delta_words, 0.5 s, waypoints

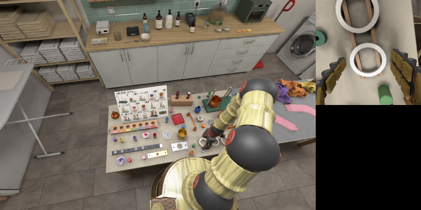R 374 1066 325, 0 100 0, -7 0 -100, 87. Base. Camera 1895, 0 84 54, 100 0 0

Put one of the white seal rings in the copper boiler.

R down 1 away 1 tipaway 0 close 28 B500500500
